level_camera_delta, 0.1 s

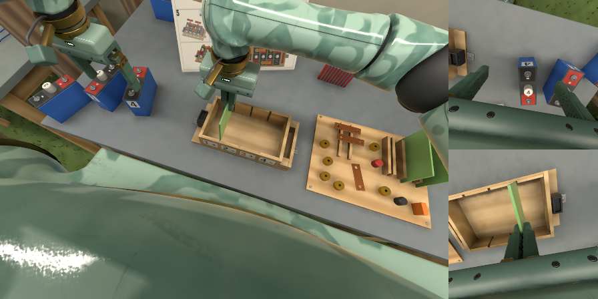R 11 368 274, 0 100 -1, -95 0 31, 3. L -263 323 313, 0 100 0, -95 0 32, 110. Base. Head 19 68. Camera 496, 0 92 38, 100 0 0

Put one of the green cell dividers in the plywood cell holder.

R500506500501500500497 L500500500 B500500500
